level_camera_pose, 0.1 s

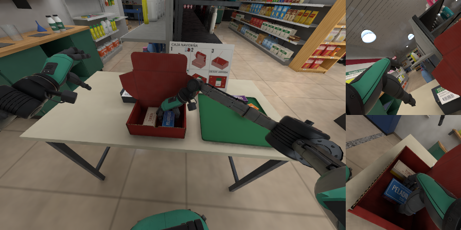R -9 434 392, -1 100 0, -100 -1 5, 55, tips 15 12 124, 21 81 126, 4 82 125, -13 81 122, -28 78 109. L -317 206 420, 6 58 81, -4 81 -58, 96, tips 15 12 123, 21 -106 124, 4 -106 125, -12 -107 122, -28 -104 102. Base. Camera 1266, 2 71 70, 100 -3 0
R498608348499600500400499505055t500500500i500500500m500500500r500500500l500500500 L421551355506558581496581442096t500500500i500500500m500500500r500500500l500500500 B500500500

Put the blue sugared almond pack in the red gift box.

R498610348499600500400499505056t500499500i500501500m500501500r500501500l500503500
